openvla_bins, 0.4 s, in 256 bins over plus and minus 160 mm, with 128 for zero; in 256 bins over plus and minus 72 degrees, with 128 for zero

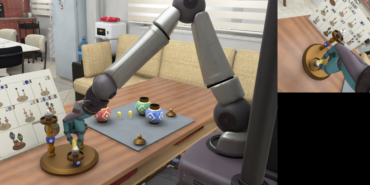R -215 167 953, -2 95 31, -90 -15 42, 4, tips 15 33 124, 16 60 125, 7 44 69, -10 40 60, -21 40 55. Base. Camera 566, 2 -95 -31

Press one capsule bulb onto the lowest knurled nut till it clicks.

128 128 128 128 127 128 24 128 119 130 127 136 129 128 128 131 128 128 129 128 128 129 128 128 128
